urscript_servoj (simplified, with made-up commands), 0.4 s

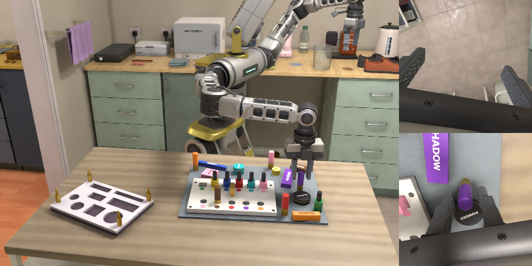R joints 97 52 -100 77 -85 87 -103, 517 -346 66, 0 0 -100, 80 60 0, 35. L joints -11 131 25 84 130 -102 12, 381 398 326, 0 0 -100, 0 100 0, 110. Torso joints 393. Base. Camera 964 -1427 738, -57 71 -42, 79 61 -2
right: servoj([1.6968, 0.9125, -1.7397, 1.3452, -1.4817, 1.5233, -1.7916])
right: rq_move(173)
left: servoj([-0.1847, 2.2869, 0.4395, 1.4727, 2.2679, -1.7832, 0.2116])
left: rq_move(0)
set_torso([0.393])
set_base([0.000, 0.000, 0.0000])

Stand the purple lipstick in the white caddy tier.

right: servoj([1.6985, 0.9122, -1.7388, 1.3448, -1.4810, 1.5258, -1.7918])
right: rq_move(222)
